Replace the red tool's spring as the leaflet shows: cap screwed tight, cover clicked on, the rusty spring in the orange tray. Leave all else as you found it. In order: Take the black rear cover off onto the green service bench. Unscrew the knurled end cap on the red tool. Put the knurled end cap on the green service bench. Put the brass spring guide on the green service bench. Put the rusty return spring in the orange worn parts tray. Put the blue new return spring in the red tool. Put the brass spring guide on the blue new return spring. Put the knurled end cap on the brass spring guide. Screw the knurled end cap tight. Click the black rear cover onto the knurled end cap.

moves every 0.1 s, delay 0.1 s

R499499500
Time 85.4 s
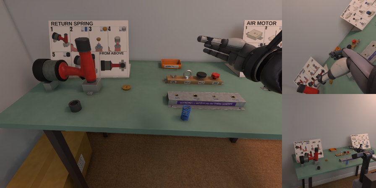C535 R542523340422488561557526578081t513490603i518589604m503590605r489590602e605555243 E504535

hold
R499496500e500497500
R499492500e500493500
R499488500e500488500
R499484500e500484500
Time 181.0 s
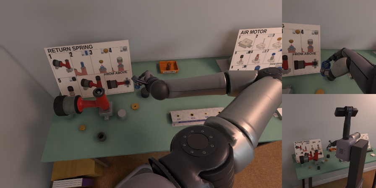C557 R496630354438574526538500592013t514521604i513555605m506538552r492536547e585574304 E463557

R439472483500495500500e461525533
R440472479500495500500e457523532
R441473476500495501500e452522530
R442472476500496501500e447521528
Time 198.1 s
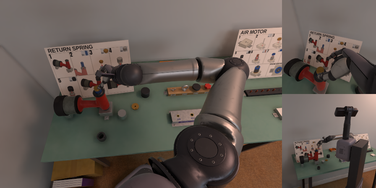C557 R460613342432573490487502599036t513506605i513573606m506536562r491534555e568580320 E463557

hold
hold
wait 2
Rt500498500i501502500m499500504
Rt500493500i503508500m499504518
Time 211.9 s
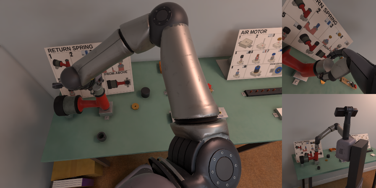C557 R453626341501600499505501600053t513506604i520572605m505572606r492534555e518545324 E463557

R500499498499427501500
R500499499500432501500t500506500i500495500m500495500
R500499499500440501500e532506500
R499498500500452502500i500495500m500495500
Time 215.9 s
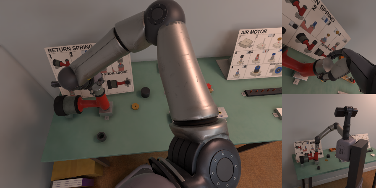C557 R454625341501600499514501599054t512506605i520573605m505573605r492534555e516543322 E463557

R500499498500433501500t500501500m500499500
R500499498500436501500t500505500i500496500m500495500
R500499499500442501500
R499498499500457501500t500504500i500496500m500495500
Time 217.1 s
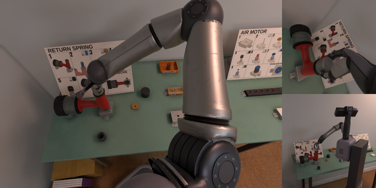C557 R454625340501600498449502586038t513515604i520565605m505566605r492534553e531543324 E463557

R500499500502573500500t503529492i498485497m500484496r500500498
R500499499501573499500t502522495i498490498m500488497r500500498
R500499499501573499500t502516497i498493499m500491498r500500498
R500499498501570499500t502513498i499495500m500493499r500500498
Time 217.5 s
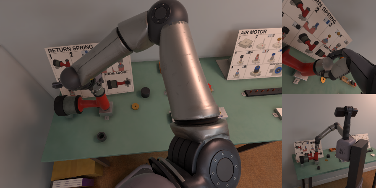C557 R454625341500600499528501596038t512513605i521564605m505565605r492534551e513544322 E463557

R500499498501564499500t502509499i499497500m500495499r500500498
R500499498501553499500t501505500i500498500m500497500r500500499
R500500498501541499500t499500500i500499500m500499500r500500501
R499500498500527499500t500499500i500501500m500501500
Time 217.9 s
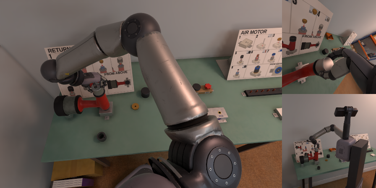C557 R454625341500600499586500551040t512512605i520565606m505566606r492534549e501550320 E463557

Rt500498500i500502500m500502500
R499499498500506500500t501497499i500504499m500503499
R500499498t500492499i500508499m500508499r500500502
Rt500494500i499508500r500500504
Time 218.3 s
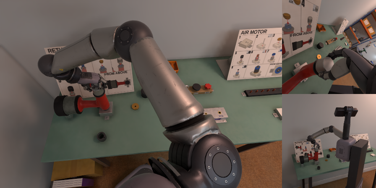C557 R454625340501600499596499529045t512510605i521567606m505568606r492534550e498553320 E463557

Rt500497500i499503500m500503500r500500504
R500499499500496500500t501501500m500499500r500500503
R500499499500482500500i500498500r500500502
R500499499500466500500
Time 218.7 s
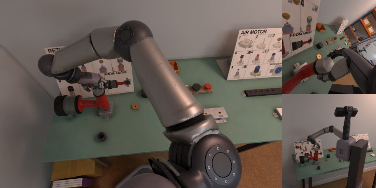C557 R454625340501600499595500530056t512505604i520573605m505574605r492534554e498553320 E463557

R500499499500451501500
R500499499500441501500
R500499499500436501500
R500499498500434500500
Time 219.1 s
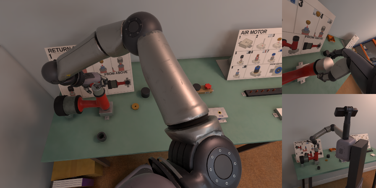C557 R454625341500600499572500570054t513506604i520572605m505573605r492534555e504548321 E463557

R500499498500433500500
R500499497499433500500
R500499497499433501500
R500499497499433501500e557504507
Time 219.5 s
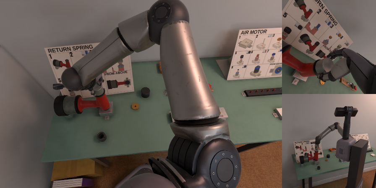C557 R454625341501600499504501600054t513506604i520572605m505573605r492534555e518543323 E463557

R501499498500432501500
R501499499500434501500t500506500i500495500m500495500
R500499499500441501500e532505500
R499499500500450501500t500506500i500495500m500495500
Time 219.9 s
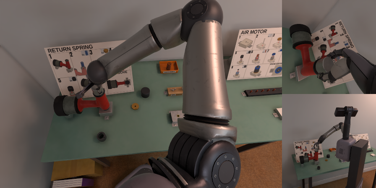C557 R454625340502600499433502574052t513507604i520571605m505572605r492534555e535544324 E463557

R498498500500466502500t500505500i500495500m500495500
Rt500502500i500498500m500499500
R499498500501500501500t501518497i499492499m500492498r500500499
R499499500501514500500t502535489i499484497m500485495r500500498
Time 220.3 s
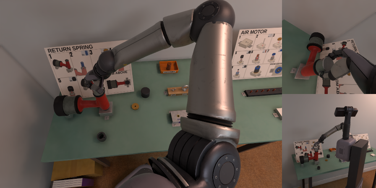C557 R454625340501600499407501538042t514512604i520566605m505567605r492534555e540544324 E463557

R499500499500532499500t504544481i498478494m500479492r500500497e493502502
R499499500500549499500t503541484i498480495m500481494
R499499500501562500500t504538485i497480495m499480494r500500498
R499499500502569500500t503531490i498484497m499484496r500500498
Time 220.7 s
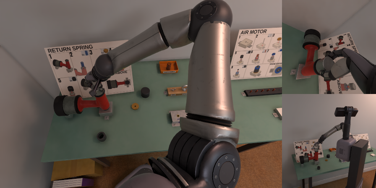C557 R454625340502600498422502562038t512515604i521565605m505566605r492534552e537544324 E463557

R499499500502572500500t503524494i498488498m500488498r500500498e445497496
R500499501502573500500t502517497i498491499m501491499r500500498
R500499500502573499500t502513498i498494499m500493499r500500498
R500499500501573499500t501510499i499496500m500495499r500501498
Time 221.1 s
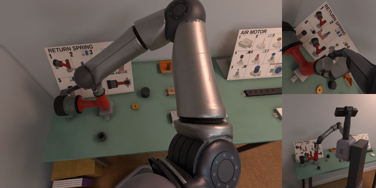C557 R454625341500600499489502599039t513514605i521565605m505566605r492534550e522543324 E463557

R500499499501573499500t501508499i499498500m500498499
R500499498501573499500t501508499
R500499498501569499500t502512498i499497499m500496499r500501500
R500499498500563499500t502514498i499495499m500494499
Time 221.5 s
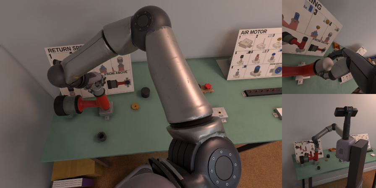C557 R454625341500600499566500575040t512512605i520565606m505566605r492535548e505547321 E463557

R500499498500551499500t501506500i500497500m500497500
R500499498500539499500t500499500i500500501m501500500r500499500
R500499498501525500500t500497500i500501500m500501500
R500499498501513500500t500496500i500503500m500503500
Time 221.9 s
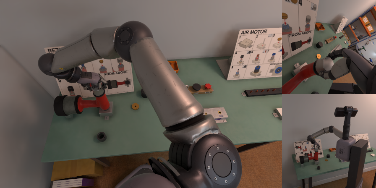C557 R454625341501600499598500521041t512512605i520566606m505567606r492535548e497554320 E463557

Rt500495500i500504500m500504500
R500499498500502500500t500495500i499506500m500505500r500500502
Rt500497500i500504500m500503500r500500504
R500500499r500499505
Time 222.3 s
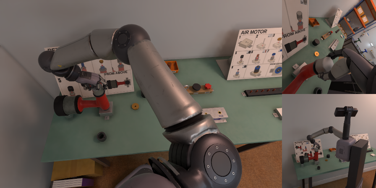C557 R454625340501600500600499510051t512507605i520570606m505571606r492534549e497555320 E463557

Rr500500505
R500499499500495500500
R500499499500481500500
R500499499500465500500
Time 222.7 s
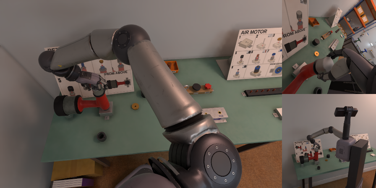C557 R454625340501600499599500510054t512506605i520572606m505572606r492534554e497555320 E463557

R500499499500450500500
R500499499500440501500
R500499498500435501500
R500499498499433500500
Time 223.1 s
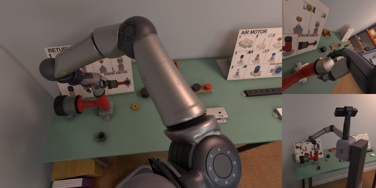C557 R454625341501600499583500555054t512506605i520572606m505572606r492534555e501550320 E463557

R500499498499433500500
R500499498500433500500e549489509
R500499498500433501500
R500499498500433501500
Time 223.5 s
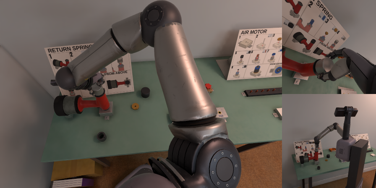C557 R454625341501600499522501598054t512506605i520572606m505572606r492534555e514544322 E463557

R500499498499433501500
R500499498500434501500t500505500i500496500m500495500
R500499498500439501500i500491500e543508502
R500498499500450501500m500495500
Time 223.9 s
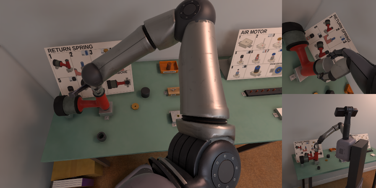C557 R454625341501600499448502585052t512507605i520572606m505571606r492534555e531544324 E463557

R499498500500468501500t500504500m500495500
R499499500500487501500t500504500i500499500
R499499499501505500500t501500500i499500499
R500499498501521500500t501512498i499492498m500494498
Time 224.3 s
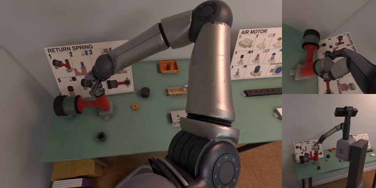C557 R454625340501600499417501555042t512511605i520566606m505565606r492534555e539545324 E463557

R500500498500541499500t502529492i498483496m500486495r500500498
R499500499500557500500t504543483i498476493m499479491e464497500
R499499499501568500500t504539486i498478495m499480493r500500498
R499499499502572500500t504533489i498481496m499483494r500500498
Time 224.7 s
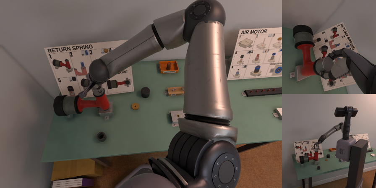C557 R454625340501600498442502582038t512514604i521564605m505564605r492534554e533544324 E463557

R500499499502573499500t504527493i497486497m500487496r500500498
R500499499501573499500t504519496i497490498m500491498r500500498
R500499499501573499500t503514498i498493499m500494499r500500498
R500499498501571499500t502509499i499495499m500496499r500500498
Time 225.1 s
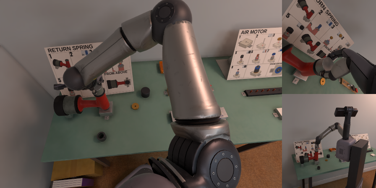C557 R454625341500600499520501598038t512513604i520564605m505564605r492534551e515544323 E463557

R499499498501566499500t502507499i499496499m501497499r500500498
R499499498501558499500t501504500i500498500m500498500
R499499498500546499500t500501500i500499500m500499500r500500501
R499499498500533499500t500499500i500501500m499500500
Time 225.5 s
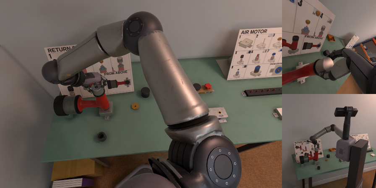C557 R454625341500600499583500556041t512512604i520565605m505565605r492534549e502549320 E463557

R499499498500519500500t501498500i500501500m500501500
Rt501497500i500503500m500503500
Rt501494500i500504500m500505500r500500501
Ri499507500m500507499r500500503
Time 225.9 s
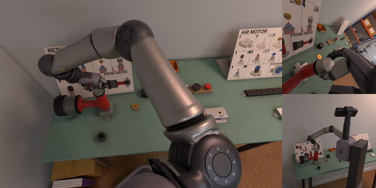C557 R454625340500600499595500530045t512510604i521567605m505568606r492534550e498553320 E463557

Rt500497500i499504500m500504500r500500504
Rm500501500
R500500499500489500500t500501500r500500502
R500499499500474500500
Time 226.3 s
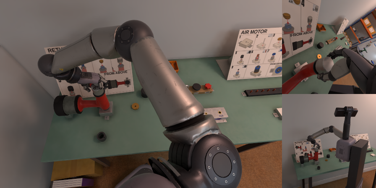C557 R454625340500600499596500530055t512505604i520573605m505573606r492534554e498553320 E463557

R501499499500457500500m501500500
R501499499500444500500r500500501
R501499499500437500500e535483508
R500499498500434501500
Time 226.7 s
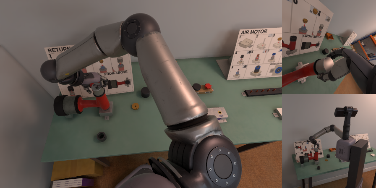C557 R454625341501600499577500564054t512506604i520573605m505572606r492534555e503548320 E463557

R499499498500433501500
R499499498500433501500
R500499498500433500500
R500499497499433500500
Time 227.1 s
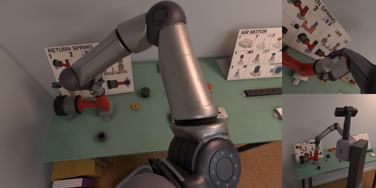C557 R454626341500600499511501599054t512506604i520573605m506572606r492534556e517544323 E463557

R500499497499433500500
R500499498499433501500t500502500i500499500m500498500
R500499499500438501500t500505500i500495500m500495500e539505500
R500499499500445502500
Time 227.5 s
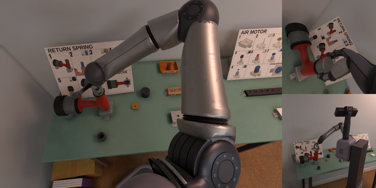C557 R454626340502600499439502579053t512506604i520572605m506572606r492534556e533544324 E463557

R499498500500459502500t500505500i500495500m500495500
R498498501500476502500t500504500i500495500m500499500
R498498501501494501500t500504500
R499499500501509500500t501512498i500495499m500494498r500500499
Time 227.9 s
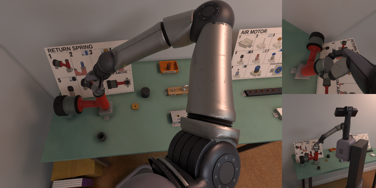C557 R454626340501600499408501539043t512511604i520567605m506567606r492534556e540545324 E463557

R500500499500526499500t502530492i499487497m499485495r500500497e496503502
R500500499500544499500t505544482i498479494m499478492
R499499500501559500500t505541483i498479495m499480493
R499498500502568500500t505539485m499479494r500500498e459498501
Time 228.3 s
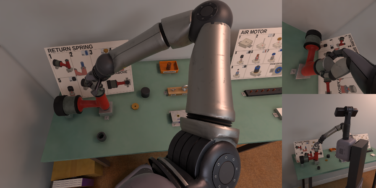C557 R454626340502600498419502558038t512514604i520565605m505565604r492534553e538545324 E463557

R499498500502571500500t504533489i498482496m500482495r500500498
R499499500502573500500t504526493i498486498m500486497r500500498
R500499500502573500500t503519496i498491499m500491498r500500498
R499499499502573499500t502514498i499494499m500494499r500500498
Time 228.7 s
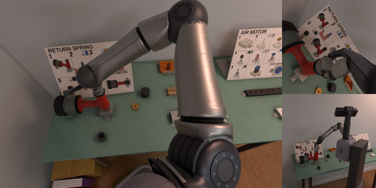C557 R454626341501600498483502599038t512514604i520565605m505565605r492534551e524544325 E463557

R499499499501573499500t502511498i499495499m500496499r500500498
R499499499501573499500t501509499i500497499m500497499r500501498
R500499498501570499500t502507500i500498500
R500499498500565499500t503512499i499496500m500495499
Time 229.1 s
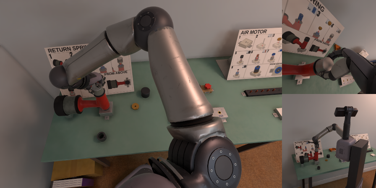C557 R454626341500600499561500579040t512512604i520565605m505565605r492534549e506548322 E463557

R499499498500556499500t502507500i499497500m500497500
R499499498500544500500t500501500i500499500m500499500
R500499499500530500500t499498500i500501500m500501500r500499501
R500499498500517500500t500497500i500502500m500502500
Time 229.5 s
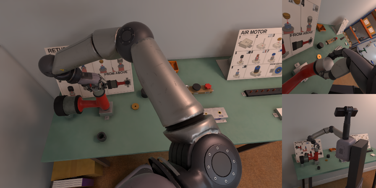C557 R454626341501600499597500524041t512512605i520566605m505566606r492535548e498554320 E463557

Rt500496500i500503500m500503500
Rt501494500i500505500m500505500r500500501
Rt501496500r500500504
Rr500499505
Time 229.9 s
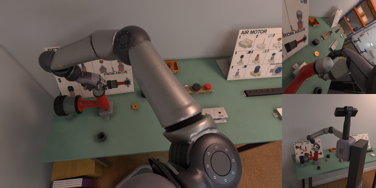C557 R454626340500600499600500509049t511508605i520569606m505570606r492534549e497556320 E463557

R500500499500498500500t501500500r500500505
R500499499500486500500
R500499499500470500500
R500499499500454500500
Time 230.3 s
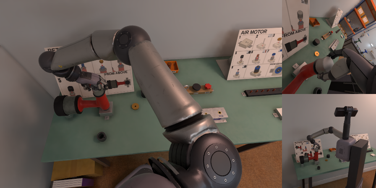C557 R454626340501600499599500513053t512506605i520572605m505572606r492534554e497556320 E463557

R500499499500442501500
R500499499500436501500
R500498499500433501500
R500499498500433501500
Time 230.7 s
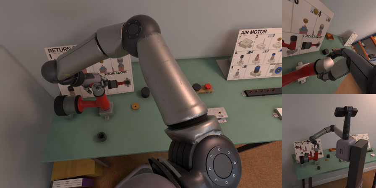C557 R454626341500600499575500566053t513506605i520572605m505572606r492534555e503549321 E463557

R500499498500433500500r500500501
R500499497500433500500e552494509
R500499498500433500500
R500499498499433501500
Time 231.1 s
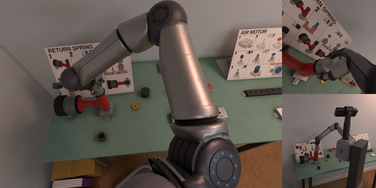C557 R454626341501600499508501600053t513506605i520572605m505572606r492534556e517544323 E463557

R500499498499433501500t500502500i500497500m500496500
R500499498500438501500t500504500i500496500m500495500
R500498499500445501500i500496500m500495500
R499498499500463501500t500504500i500495500m500494500
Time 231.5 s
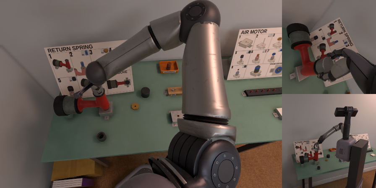C557 R454626340501600499438502578049t513508605i520570605m505569606r492534556e534545325 E463557

Rt500504500i500495500m500499500
R499499500501500501500t500504500
R500500499501516500500t500505500m500496499e497503502
R500500499500535500500t502524495i499489498m500487496r500500498
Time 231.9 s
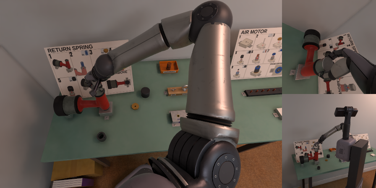C557 R454625340501600499417501556043t513511605i520566606m505567606r492534556e539545324 E463557

R499500499500553499500t504539486i498480495m499479493
R499499500501565500500t505542483i497478494m499478492r500500497
R499499500502571499500t504536487i498481495m499481493
R500499500502573500500t503529491i498485497m500484495r500500498e442501494
